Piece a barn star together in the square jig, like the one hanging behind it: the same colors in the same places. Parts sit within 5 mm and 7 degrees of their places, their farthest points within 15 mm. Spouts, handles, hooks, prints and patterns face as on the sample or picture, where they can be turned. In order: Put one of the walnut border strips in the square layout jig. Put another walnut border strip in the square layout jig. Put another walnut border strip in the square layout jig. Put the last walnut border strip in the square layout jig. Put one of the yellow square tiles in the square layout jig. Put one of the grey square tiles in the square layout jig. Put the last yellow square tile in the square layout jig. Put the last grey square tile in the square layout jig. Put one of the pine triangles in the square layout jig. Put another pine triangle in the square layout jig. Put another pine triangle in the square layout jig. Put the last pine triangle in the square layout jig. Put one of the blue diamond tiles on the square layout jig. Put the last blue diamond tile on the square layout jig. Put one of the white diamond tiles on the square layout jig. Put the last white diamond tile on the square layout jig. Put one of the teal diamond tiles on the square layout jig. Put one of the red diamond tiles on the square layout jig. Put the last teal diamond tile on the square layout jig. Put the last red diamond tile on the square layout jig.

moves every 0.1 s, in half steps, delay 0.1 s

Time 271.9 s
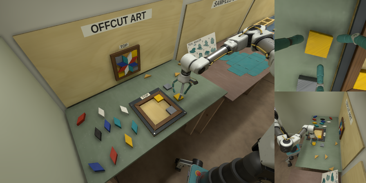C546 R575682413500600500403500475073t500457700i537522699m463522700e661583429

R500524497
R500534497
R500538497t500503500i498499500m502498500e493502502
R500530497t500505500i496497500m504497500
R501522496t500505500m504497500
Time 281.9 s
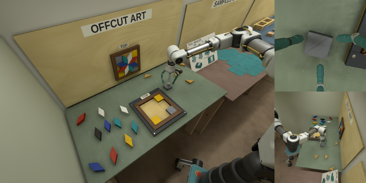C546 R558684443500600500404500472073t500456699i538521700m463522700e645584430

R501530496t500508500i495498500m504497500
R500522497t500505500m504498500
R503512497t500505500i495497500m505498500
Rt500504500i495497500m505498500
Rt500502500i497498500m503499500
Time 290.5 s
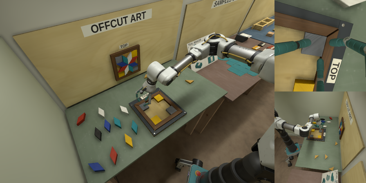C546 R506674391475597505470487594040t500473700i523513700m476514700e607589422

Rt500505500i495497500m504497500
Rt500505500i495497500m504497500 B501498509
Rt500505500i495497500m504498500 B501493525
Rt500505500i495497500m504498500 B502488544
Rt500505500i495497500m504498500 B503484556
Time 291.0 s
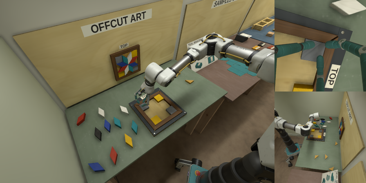C546 R499674385475597503463487592022t500483700i514508700m483510700e599589423

Rt500505500i495497500m504498500 B504483562
R501498498t500505500i495497500m504498500 B504484559
Rt500505500i495497500m504497500 B503487549
Rt500505500i495497500m504497500 B502492533
Rt500505500i495497500m504497500
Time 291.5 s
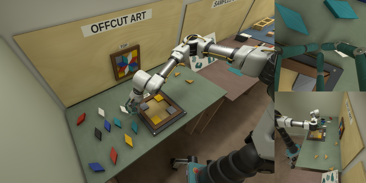C546 R485675368475597499447488584006t500491700i506504700m489506699e575589422

Rt500505500m504498500
Rt500505500m505498500
Ri498498499m505498500
Rm505497500
Rt500505498i494496497m504497498
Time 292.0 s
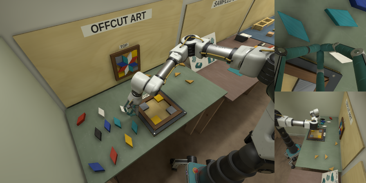C546 R484674366475597499447487584000t500494700i505504701m494504700e575589422

Rt500507497i492494496m506496497
hold
hold
R503498500
R505496512
R512494532503500500500i493495497
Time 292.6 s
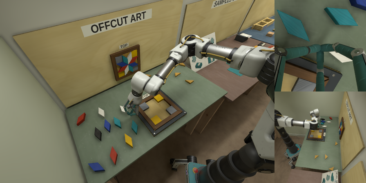C546 R484674367475597499447487584000t500495700i504503700m494503700e575589422

R522490566506500500500t500506498
R533488600508500499500
R540490625511502499500t500505498e567482545
R544494636513502498500i493496497
R544496639514502499500
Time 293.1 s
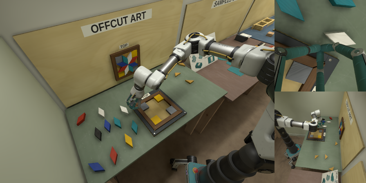C546 R488673381475597502447484583000t500495700i504504700m494503700e583588428

R542496637513500498500
R542496637514500499500
R542496637511502499500e572488530
R544498639513502501500i494496497e567488526
R544498639511502499500e567488524
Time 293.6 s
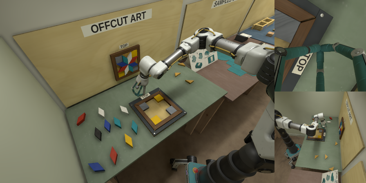C546 R497673413476596511447477582000t500495700i504504700m494503700e601584437

R544498639513502498500e562490520
R542498637513502498500
R542498637514502499500
R542496637514500499500t500504498
R544496639514500499500
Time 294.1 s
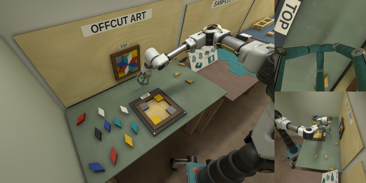C546 R505673442477595519448471580000t500495700i504504700m494503700e612583440

R544496639514500499500
R544500639513502501500
R542506635513502501500e524498505
R541526630511502499500e511502502
R537544619511502499500
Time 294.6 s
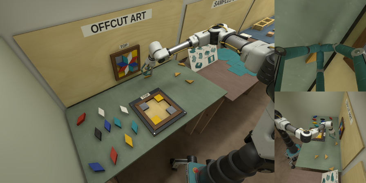C546 R514674471478593528448465578000t500495699i504504700m494503700e619583442

R531550593
R523544562507500501500
R512526532
R506512511i494497497
hold
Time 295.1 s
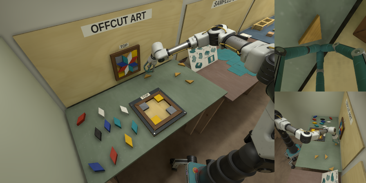C546 R518682487478592532449461577000t500495699i504504700m494503700e619585441

hold
Ri494497498
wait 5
R500508500
R499518504
R496526507
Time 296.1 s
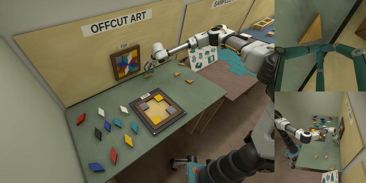C546 R518683487478592532449461576000t500495699i504504700m494503700e619585441

R495524506501500498500
R494514498
R496506486
R495500466
R492498448
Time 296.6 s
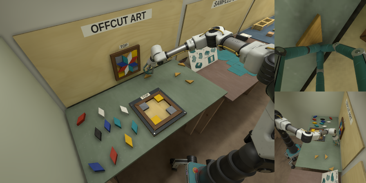C546 R517688488478592533448461576000t500495699i504504700m494503700e616587441

R490496438
R490496436
R492496448
R494496461
hold
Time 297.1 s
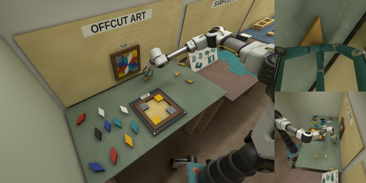C546 R515688477478592533448461576000t500495699i504504700m494503700e616587441

R499498486
hold
hold
hold
R503490500
R503480503
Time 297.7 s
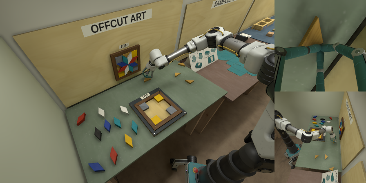C546 R514688475478592533448461576000t500495699i504504700m494503700e616588441

R503466503
R502454501t500503499i495497498e503482503
R500446497493502496500t500497500i501500499m500500499
R500444494487502491500t500485500i512507500m491506500
R498448487475504483500t500478500i519511500m484509500
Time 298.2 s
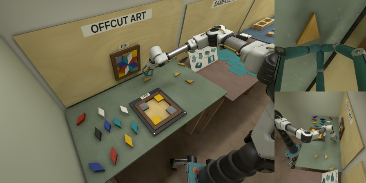C546 R514682476479592532448461576000t500494699i505504700m494503700e617585441

R496460483466504478500m485509500
R493486481460504473500
R493514478458504475500
R494532479466504478500
R497536485475504486500t500501500i500499500
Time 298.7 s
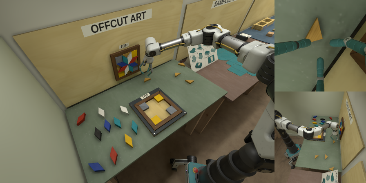C546 R514677472493599511447487584041t500472699i523515700m478513699e606583439

R501524490487502491500
hold
Rt500501500i499499500
R503498497500500500500
hold
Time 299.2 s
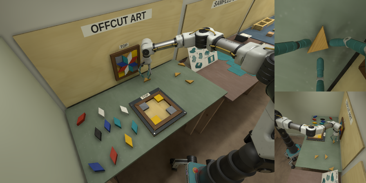C546 R514682470500600500448500585040t500473699i523514700m478513699e598585436

hold
R501508496
R501520496
R501532496
R500536497t500502500i497498500m502499500
R503532497t500504500i495497500m504498500
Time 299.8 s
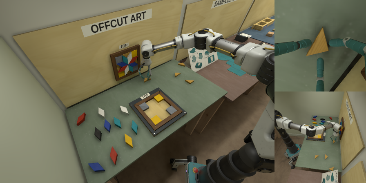C546 R514687470500600500447500585038t500474699i522513700m478513699e596587435

R504522498t500504500
R503510497t500504500i495497500m504498500
Rt500504500m504498500
Rt500501500i499499499m500499500
R503498497t500504498i494496497m505496498
hold
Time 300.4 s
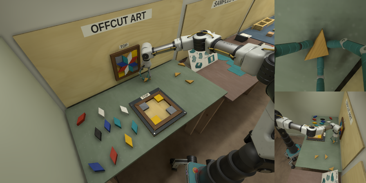C546 R514690470500600500447500585029t500478699i517510699m481511699e596589434

Rt500505499
Ri495496499
R503494497
R503482497
R502466494
R506450484
R509438468e524472512
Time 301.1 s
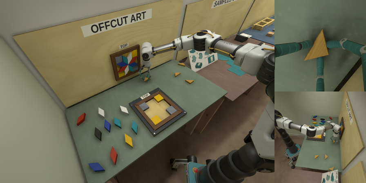C546 R514688470500600500447500585029t500478699i517510700m482511699e597587435

R517428441
R523426412500498500500
R530440386
R536462367
R535482359
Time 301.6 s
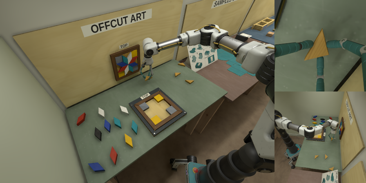C546 R517676458500600500447499585029t500478699i517510700m482511699e606582439

R536492354498498499500e537494509
R536496354e524494505
R536496354
R538498356
R539498354498498499500
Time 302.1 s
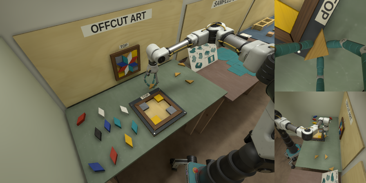C546 R524674430500600501446499584029t500478699i517510700m482511699e614581441

R538498356
R538498356
R538498356e480504496
R538502356497498500500e470504492
R537512357
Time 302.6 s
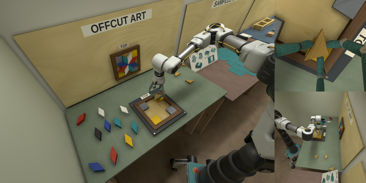C546 R532674401500600501445500584029t500478699i517510700m482511699e612582440

R536526364
R529532390500498500500
R520528422
R511518457
hold
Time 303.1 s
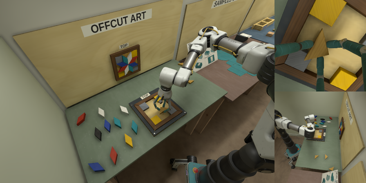C546 R538679377500600500444500583029t500478699i517510700m482511699e603586437

hold
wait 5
R501498498
hold
hold
R499510502
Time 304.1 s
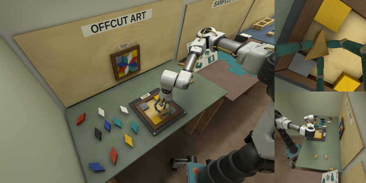C546 R538680375500600500444500583029t500478699i517510700m482511699e602587437

R497522503
R497530503
R497532503i496495499
R500526500500500500500
R501520498t500504499i497497499m503497499
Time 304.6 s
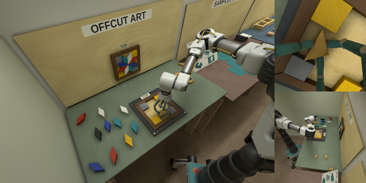C546 R538686376500600500444500583029t500478699i517510700m482511699e601589436

Rt500501500i499499500m501499500
Rt500499500i500501500m499500500
Rt500499500i501501500m499501500
Rt500498500i502501500m498501500
Rt500498500i502501500m498501500
Rt500496500i505503500m496502500
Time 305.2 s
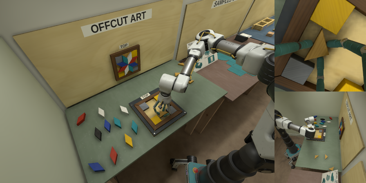C546 R538687376500600500444500583033t500476700i519511700m480512699e601589436

hold
Ri503502499
hold
R501498498498500499500
R499496502487500491500
R498494506473500482500
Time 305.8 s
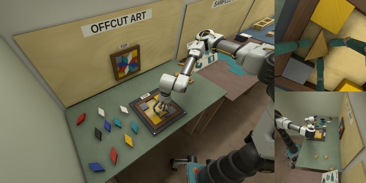C546 R538687376500600500444500583041t500472700i523514699m477514699e601589436

R498494506463500476500
R499494502458500472500
R504494493455500472500
R509494484458500475500
R515494473469500481500e490500496
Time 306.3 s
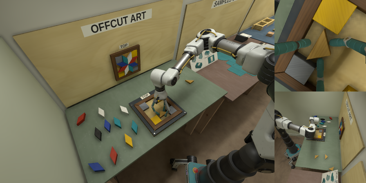C546 R539687375518595474447531579042t500472700i524514699m477514699e601588436

R520496467
R521496470
R517496475
hold
hold
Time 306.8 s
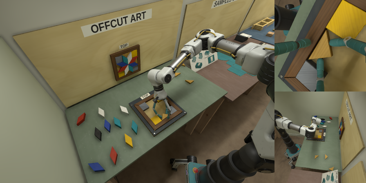C546 R542686369524590465449543575042t500472700i524514699m477514699e601588436

hold
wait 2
R500496500
R497490503
R497478503i500499501
R502464504t500501500i499499500m501499500
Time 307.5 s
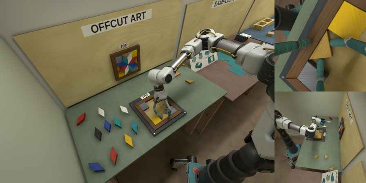C546 R542685369524590465449543575042t500472700i524514699m476514699e601588436

R512456513502498501500t500505499i495497499m505497499
R526452528504496501500t500501500i499499500m501499500
R548452555507494504500
R565456578510492506500
R581468596512490508500i501501500
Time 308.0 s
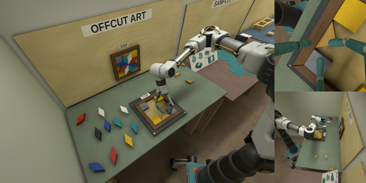C546 R546677375523592467447540575038t500474700i522512700m478513699e606585438

R588480603513488509500
R590490607513488509500
R591494608513486509500
R591496608513486509500
R591496608515486510500
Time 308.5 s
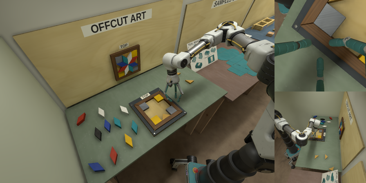C546 R565674400518596478438529573039t500474700i523513700m478513699e636580443

R591498608514488512500
R591496608514488512500
R591496608512488510500e624482473
R591496608512486510500e618488467
R591498608512486510500
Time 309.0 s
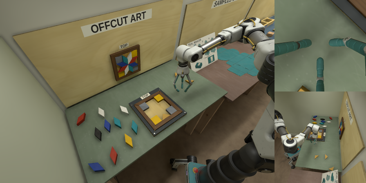C546 R582674423512598487430517569039t500474700i523513700m478513699e662576439

R591498608514486512500
R591500608514488512500
R591504608514488512500e587484454
R588520606511488512500e574488458
R582536598509488511500e560492465
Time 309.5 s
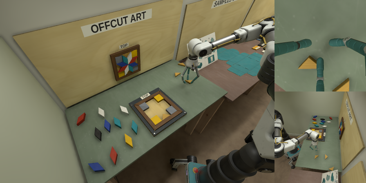C546 R598675444505600495423507564039t500474700i523513700m478513699e679573432

R566542576509492508500e537494476
R545538552508494507500e519496487
R525524527e507498495
Re500500500
hold
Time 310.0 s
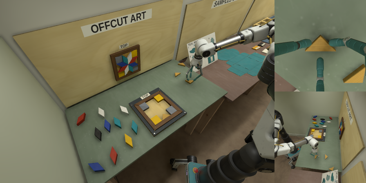C546 R608682457500600500420500560039t500474700i523513700m478513699e687572426

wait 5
R497498497
hold
hold
hold
hold
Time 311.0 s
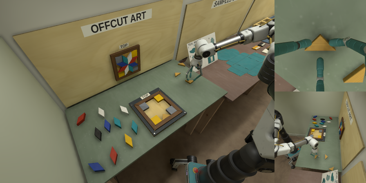C546 R608683457500600500420500560039t500474700i523513700m478513699e687572426

R500510497
R501522498
R501532498
R501536498t500503500i497499500m502499500
R500530497t500505500i495497500m504498500
R500522497t500505500e488508508
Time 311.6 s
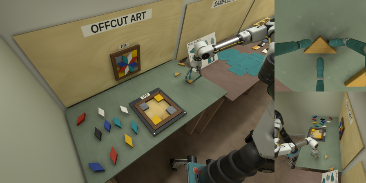C546 R608688458500600500420500560036t500475700i522513700m479512699e685572428

R500512497t500505500i496497500m504498500e493508505
Rt500501500i499500500m501500500e495508503
Rt500504498i494497498m506497498
Rm506496498
Rt500505499i493497498m506496498
